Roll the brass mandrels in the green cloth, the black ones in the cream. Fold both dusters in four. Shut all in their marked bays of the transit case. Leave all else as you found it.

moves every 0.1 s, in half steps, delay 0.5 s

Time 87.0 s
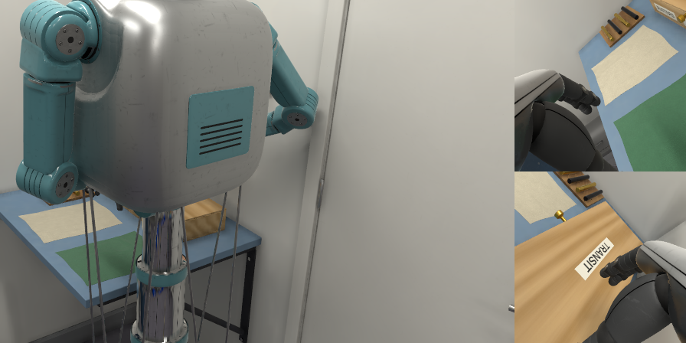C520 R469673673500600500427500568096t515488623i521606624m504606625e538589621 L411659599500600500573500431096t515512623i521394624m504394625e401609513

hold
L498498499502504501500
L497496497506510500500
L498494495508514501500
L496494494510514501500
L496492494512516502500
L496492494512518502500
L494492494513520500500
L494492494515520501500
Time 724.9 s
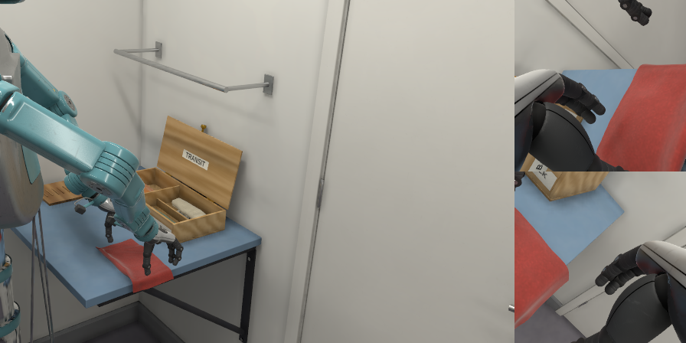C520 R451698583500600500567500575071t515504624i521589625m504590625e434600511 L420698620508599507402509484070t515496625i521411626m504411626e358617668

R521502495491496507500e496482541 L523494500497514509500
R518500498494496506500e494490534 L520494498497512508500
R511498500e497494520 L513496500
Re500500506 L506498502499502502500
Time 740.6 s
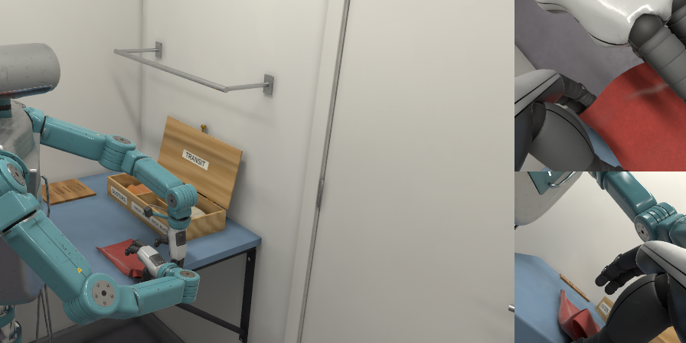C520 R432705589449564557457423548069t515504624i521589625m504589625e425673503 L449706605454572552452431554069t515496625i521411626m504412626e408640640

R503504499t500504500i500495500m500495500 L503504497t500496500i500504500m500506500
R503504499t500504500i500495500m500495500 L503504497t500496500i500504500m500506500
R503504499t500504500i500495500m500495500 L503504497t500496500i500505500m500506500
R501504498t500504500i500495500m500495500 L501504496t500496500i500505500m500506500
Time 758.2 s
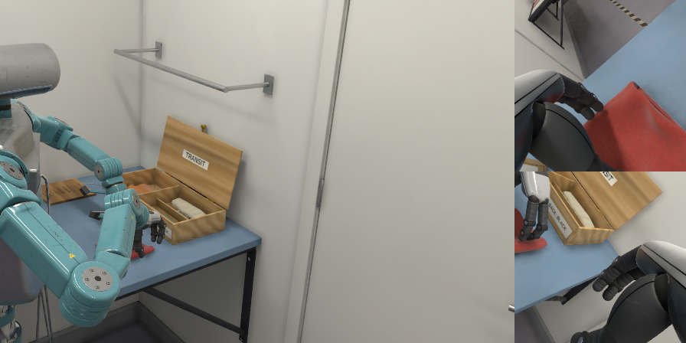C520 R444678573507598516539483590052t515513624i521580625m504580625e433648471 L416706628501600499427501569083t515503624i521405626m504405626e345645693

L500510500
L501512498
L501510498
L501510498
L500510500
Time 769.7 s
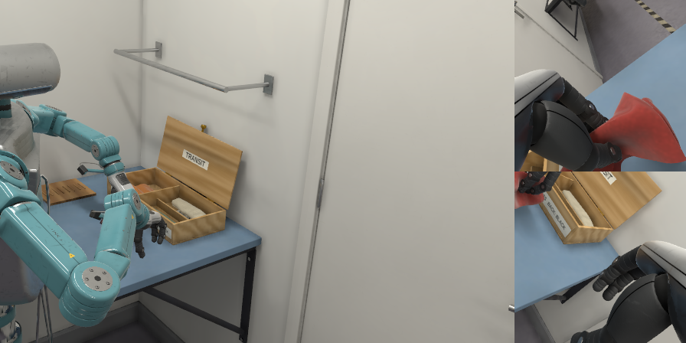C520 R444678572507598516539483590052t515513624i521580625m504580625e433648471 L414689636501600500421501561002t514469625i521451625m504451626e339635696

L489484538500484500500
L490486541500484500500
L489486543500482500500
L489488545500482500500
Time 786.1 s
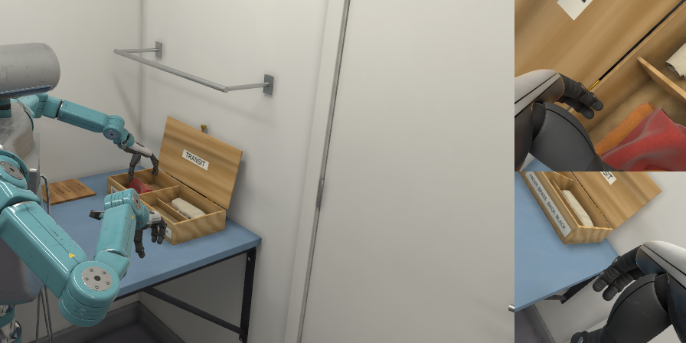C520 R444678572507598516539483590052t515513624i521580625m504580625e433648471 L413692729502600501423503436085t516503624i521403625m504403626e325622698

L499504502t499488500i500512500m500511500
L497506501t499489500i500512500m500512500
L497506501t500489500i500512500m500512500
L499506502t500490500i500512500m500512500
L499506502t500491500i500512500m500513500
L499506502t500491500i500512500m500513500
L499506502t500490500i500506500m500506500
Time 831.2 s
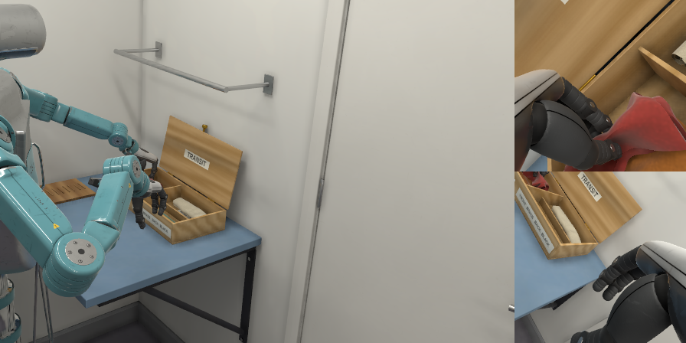C520 R444656572507598516539482590052t515513624i521580625m504580625e425634473 L417699735504600504422506438003t515467625i523449626m505448626e334623692

L500490500
L500480500
L498474499
L497472497
L495470496
L494470494
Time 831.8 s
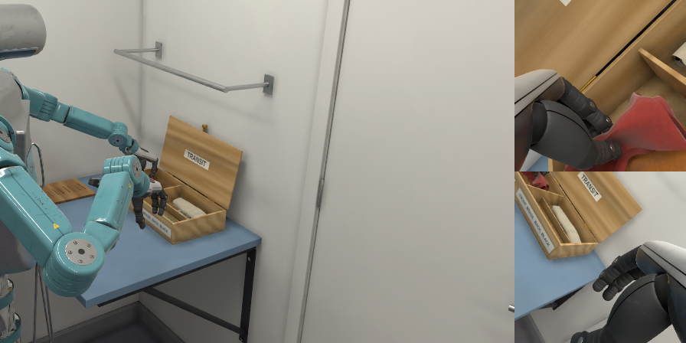C520 R444656572507598516539482590052t515513624i521580625m504580625e425634473 L417698735504600504422506438003t515467625i523449626m505448626e334622692

L493470491
L491472490498500499500
L488474487
L484476484
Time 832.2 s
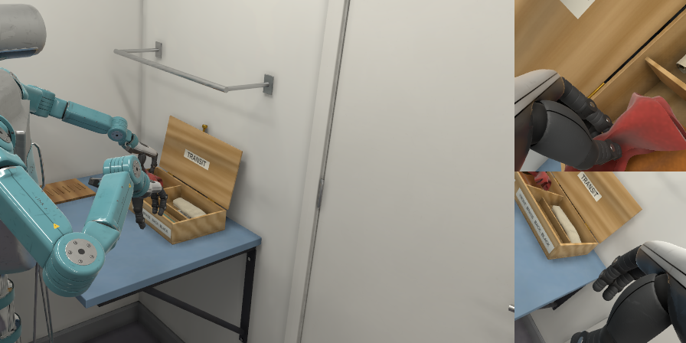C520 R444656572507598516539482590052t515513624i521580625m504580625e425634473 L416692735505600505422506438003t515467625i523449626m505448626e332620693

L483478481
L483480481
L485484482
L486488485
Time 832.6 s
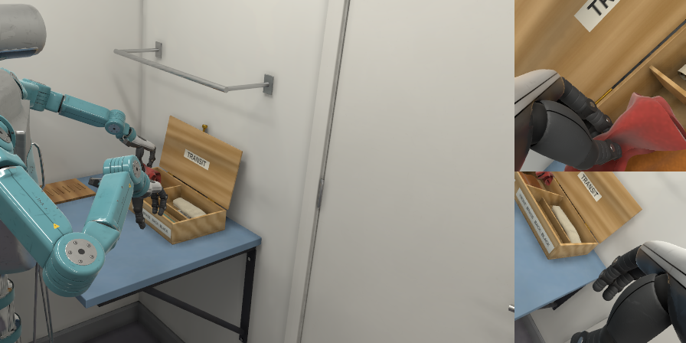C520 R444656572507598516539482590052t515513624i521580625m504580625e425634473 L414686733505600504422506438003t515467625i523449626m505448626e328615694

L491494490
hold
hold
hold
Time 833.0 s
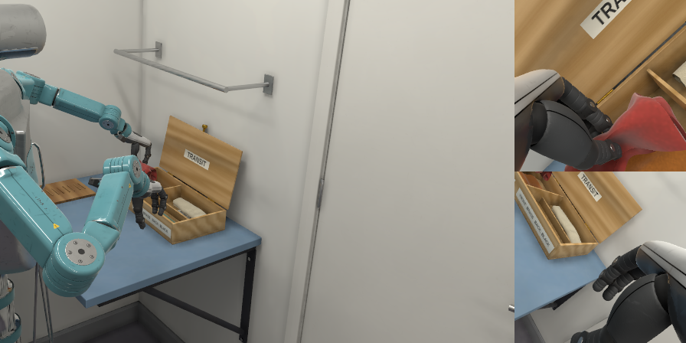C520 R444656572507598516539482590052t515513624i521580625m504580625e425634473 L411681729505600504422506438003t515467625i523449626m505448626e324610695

hold
hold
L496500492
L493500483
L491498478
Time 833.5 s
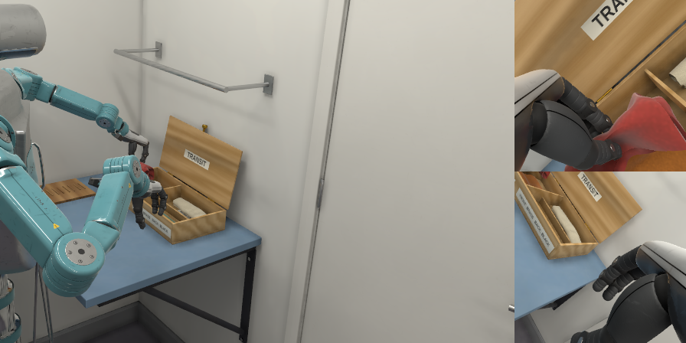C520 R444656572507598516539482590052t515513624i521580625m504580625e425634473 L409680727505600504422506438003t515467625i523449626m505448626e321607695

L490498475
L488500473499500502500
L488500473
L487498470
L488500468
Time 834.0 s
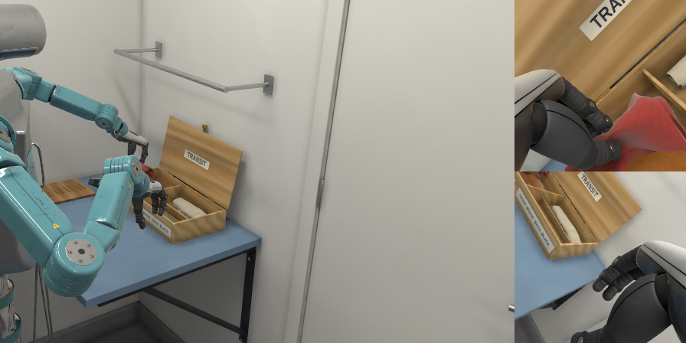C520 R444656572507598516539482590052t515513624i521580625m504580625e425634473 L409680725505600504422506438003t515467625i523449626m505448626e321606695

L488500468497500501500
L487500466
L487500464
L487500464499500502500
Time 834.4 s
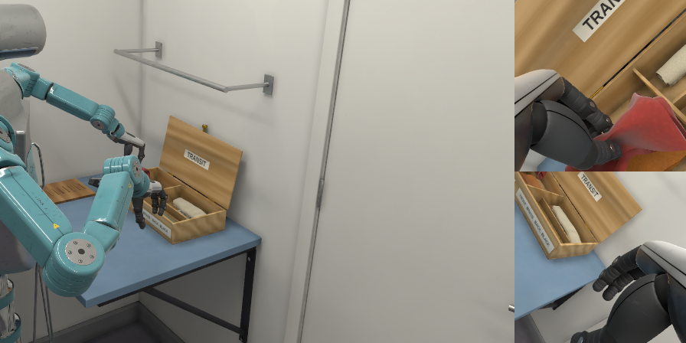C520 R444656572507598516539482590052t515513624i521580625m504580625e425634473 L406680720504600504422506438003t515467625i523449626m505448626e319603695

L487500464
L487500464
L489502460
L489504458
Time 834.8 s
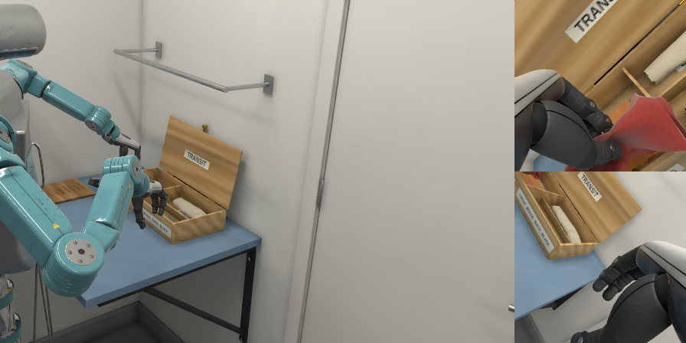C520 R444656572507598516539482590052t515513624i521580625m504580625e425634473 L404680712504600503422505438003t515467625i523449626m505448626e317600695

L489506458
L489508458497500501500
L490512456
L490514456
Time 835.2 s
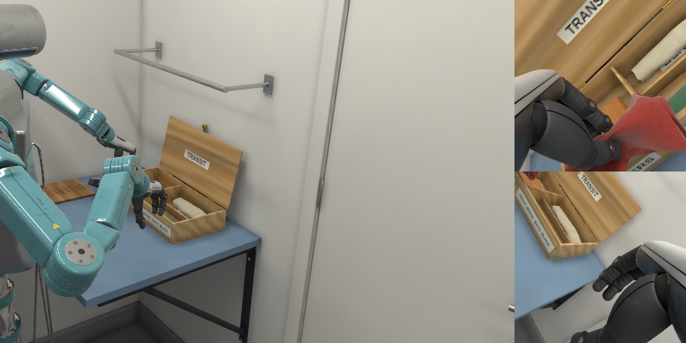C520 R444656572507598516539482590052t515513624i521580625m504580625e425634473 L401680704503600503422504438003t515467625i523449626m505448626e316598695

L490514456
L489516458
L491518459499500502500
L493520459
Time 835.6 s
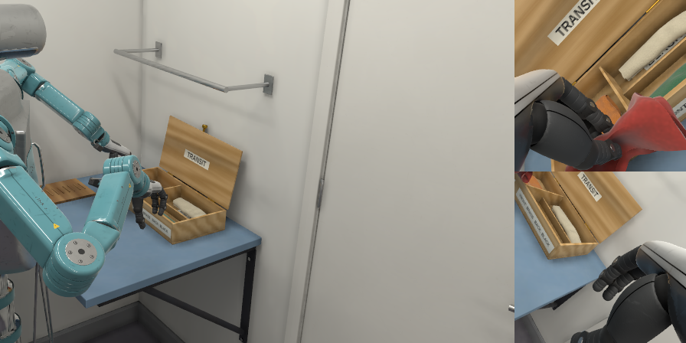C520 R444656572507598516539482590052t515513624i521580625m504580625e425634473 L398681695503600502422503438003t515467625i523449626m505448626e316598695

L492520461
L492520463
L492520468
L494520468
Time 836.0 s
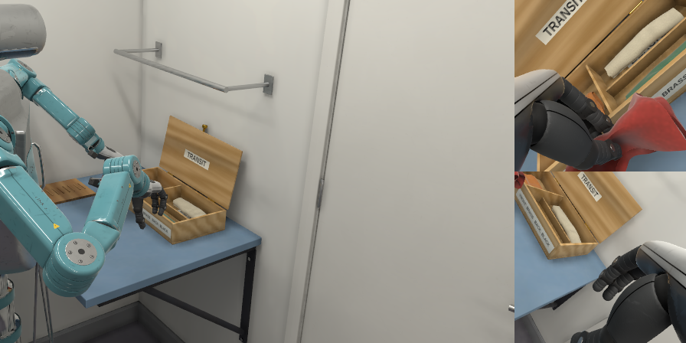C520 R444656572507598516539482590052t515513624i521580625m504580625e425634473 L396684686502600502422503438003t515467625i523449626m505448626e316602695

L494522470
L494526470
L494528470
L494530475
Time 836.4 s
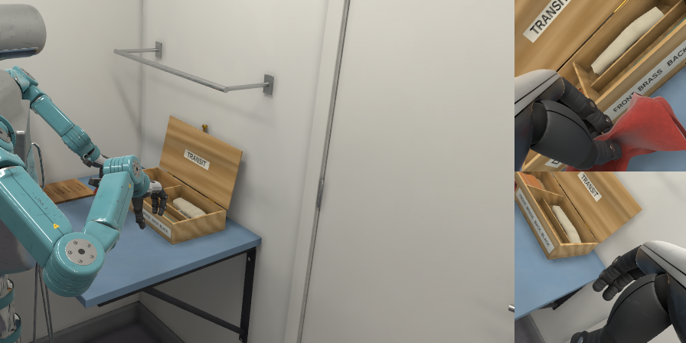C520 R444656572507598516539482590052t515513624i521580625m504580625e425634473 L394688677502600502422502438003t515467625i523449626m505448626e317608694

L495530479
L496530482
L498530489
L499528496
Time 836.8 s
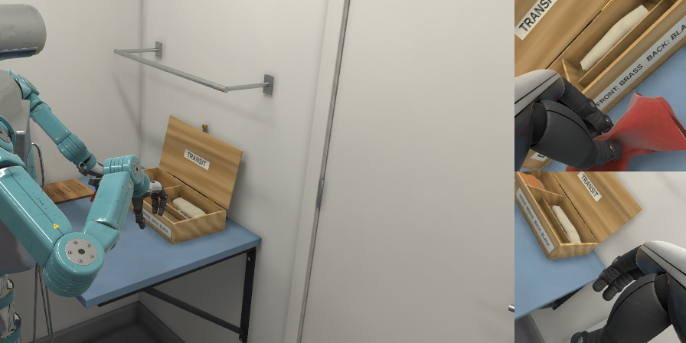C520 R444656572507598516539482590052t515513624i521580625m504580625e425634473 L393693671502600501422502438003t515467625i523449626m505448626e318614693

L501526498
L498526499
L498526499
L500522500
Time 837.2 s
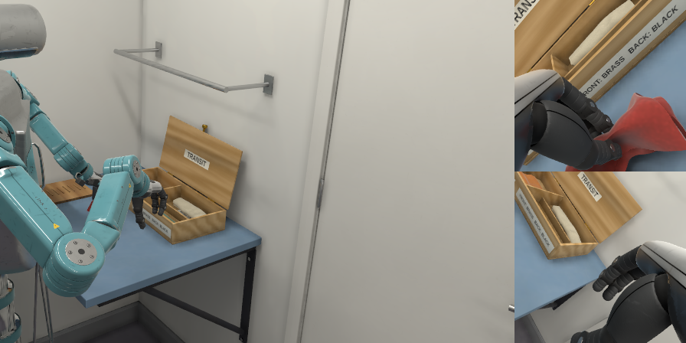C520 R444656572507598516539482590052t515513624i521580625m504580625e425634473 L392700666502600502422502438003t515467625i523449626m505448626e319621691

L500514500
hold
hold
hold
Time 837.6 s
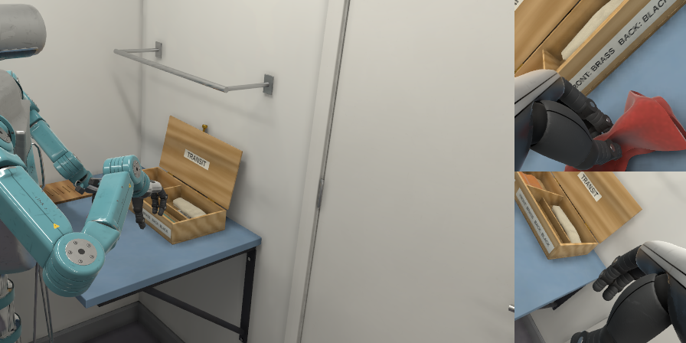C520 R444656572507598516539482590052t515513624i521580625m504580625e425634473 L392706665502600502422502438003t515467625i523449626m505448626e319626689

L500502500t501482494i497511496m500505497
L502504501t500491497i498501499m499498499e506496502
L501506503t500501499i499490500m499490500
L499506502t500504499i500491499m500488500
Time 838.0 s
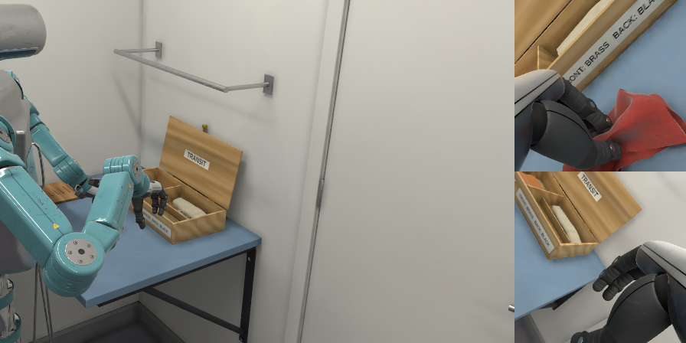C520 R444656572507598516539482590052t515513624i521580625m504580625e425634473 L392709665502600501422502438003t515467625i523449626m505448626e319627688

L498506499t500505499i500486498m500488499
L500504500t500505500m500494500
Lt500502500i500494500m500498500
L503502499i500499501
Lm500501500
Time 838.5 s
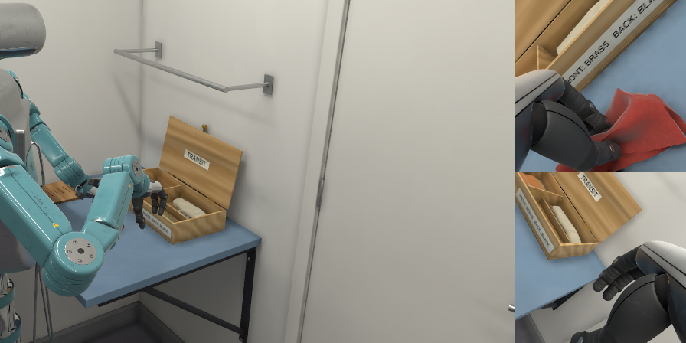C520 R444656572507598516539482590052t515513624i521580625m504580625e425634473 L392710665502600502422502438007t515467625i521445627m504443626e320627688

L500502500
Li500501500
hold
hold
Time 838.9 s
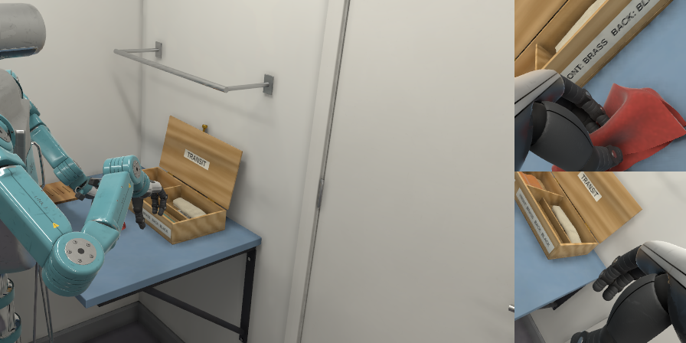C520 R444656572507598516539482590052t515513624i521580625m504580625e425634473 L392710665502600501422502438022t515471624i521434625m504434625e320627688

hold
Lt500505500i500495500m500495500
L500502500t500510500i500490500m500490500
Lt500515500i500485500m500485500
L500504500t500518500i500483500m500483500
Lt500518500i500484500m500484500
L500504500t500515500
Lt501512499
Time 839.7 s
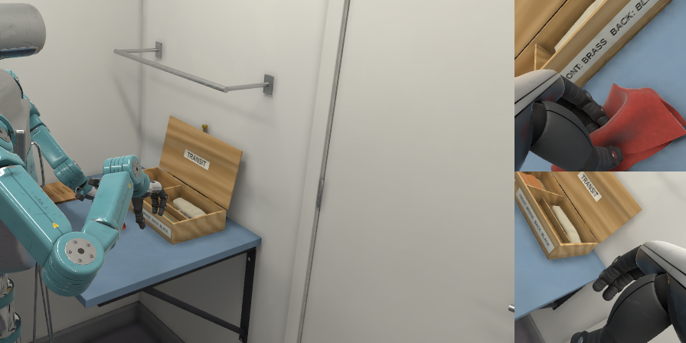C520 R444656572507598516539482590052t515513624i521580625m504580625e425634473 L392711665502600501422502438022t515472624i521435625m504434625e320628688

Lt501508499
Lt501506499
hold
Lt500501500i500499500m500499500
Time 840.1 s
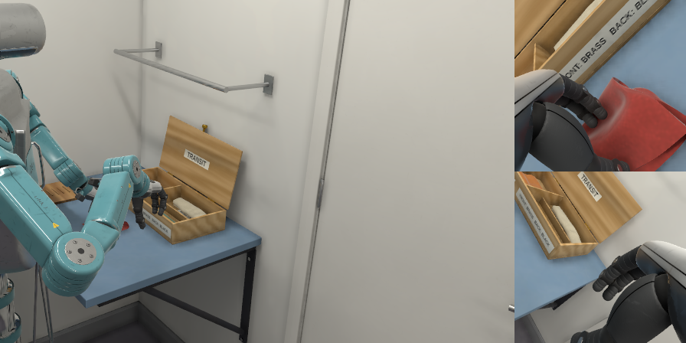C520 R444656572507598516539482590052t515513624i521580625m504580625e425634473 L392711665502600501422502438059t515490624i521416626m504416626e320628688

L500502500t500497501i500501500m500501500
Lt500490501i500504500m500502500
Lt500486501i500507500m500504500
L500502500t500486501i500507500m500504500
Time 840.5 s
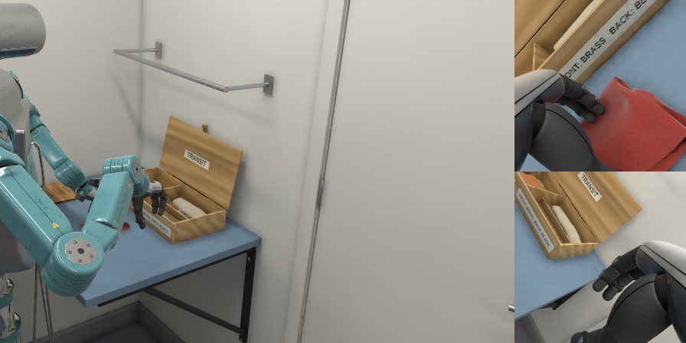C520 R444656572507598516539482590052t515513624i521580625m504580625e425634473 L392711665502600501422502438074t515501624i521411626m504411625e320628688

Lt500492500m500504500
L500504500i500503500m500504500
Li500502500m500504500
L500502500i500502500m500504500
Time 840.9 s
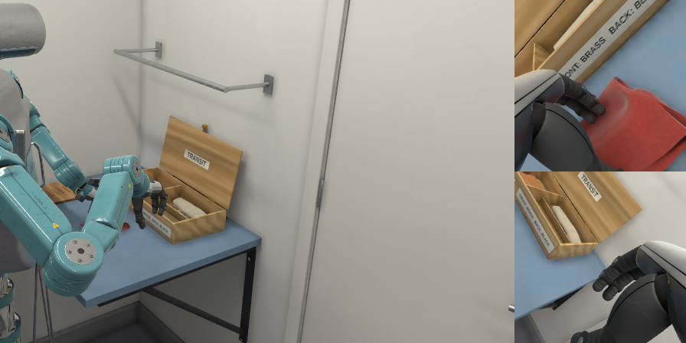C520 R444656572507598516539482590052t515513624i521580625m504580625e425634473 L392712665502600501422502438070t515497624i521413625m504412625e320628688

Li500502500
Li500502500m500503500
hold
Lm500502500
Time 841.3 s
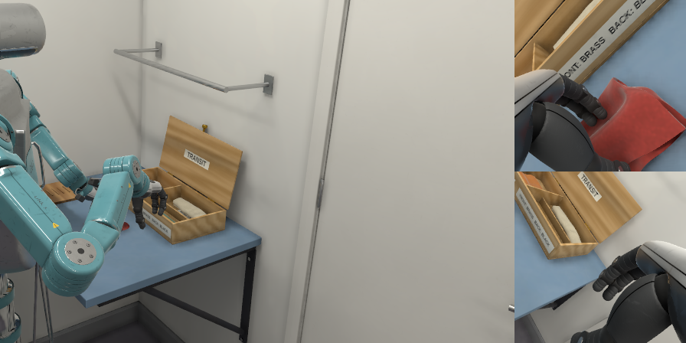C520 R444656572507598516539482590052t515513624i521580625m504580625e425634473 L392712665502600501422502438055t515488625i521418625m504416625e320628688

Li500501500
hold
L499504502m500501500
hold
L500502500
Lm500501500
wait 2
Li500501500
hold
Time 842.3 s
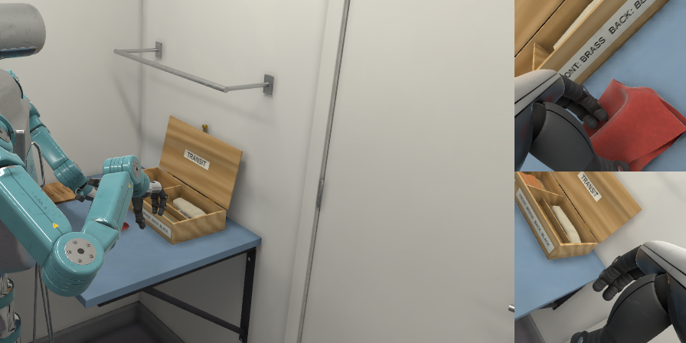C520 R444656572507598516539482590052t515513624i521580625m504580625e425634473 L392712665502600501422502438051t515488624i521421626m504421625e320628688

hold
Lt500501500i500499500
Lt500506501i500493501m500493501
Lt500514500i500484500m500484500
Lt500517500i500481500m500481500
Lt500516499i500483499m500483499
Lt500512499i500490499m500488499
Lt500508498i500496499m500492499
Lm500496499
Lt500494501i500504501m500503500
Lt500486503i500508502m500507501
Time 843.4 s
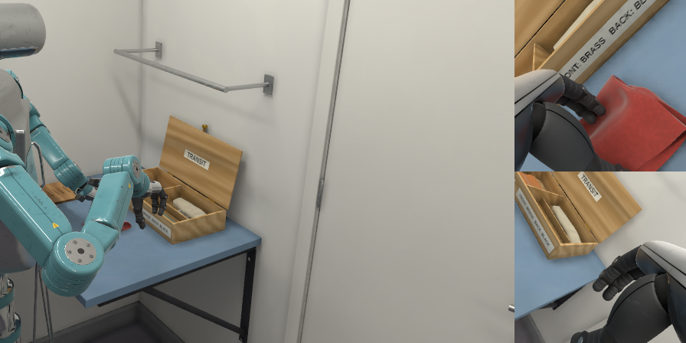C520 R444656572507598516539482590052t515513624i521580625m504580625e425634473 L392712665502600501422502438074t515497625i521408626m504408626e320628688

Lt500482503i500510502m500509501
Lt500488502i500507501
Lt500496500i500503500m500503500
Lt500502499
